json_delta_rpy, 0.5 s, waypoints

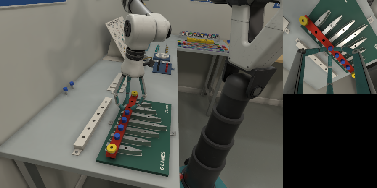R 407 -118 87, 8 -6 -99, 17 98 -5, 30, tips 0 -21 199, 18 11 199, -18 11 199. Base. Camera 539 383 473, -30 -79 -54, -95 31 7

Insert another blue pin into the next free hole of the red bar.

{"arm": {"position": {"x": 131.2, "y": -144.4, "z": 9.4}, "rotation": {"roll": -0.8, "pitch": -1.3, "yaw": 2.6}, "thumb": {"thumb_x": 0.0, "thumb_y": -0.1, "thumb_z": 0.0}, "index": {"index_x": 0.0, "index_y": 0.1, "index_z": -0.1}, "middle": {"middle_x": 0.6, "middle_y": -0.2, "middle_z": -0.1}}, "base": {"forward": -0.1, "left": 0.1, "turn_left": 0.0}}
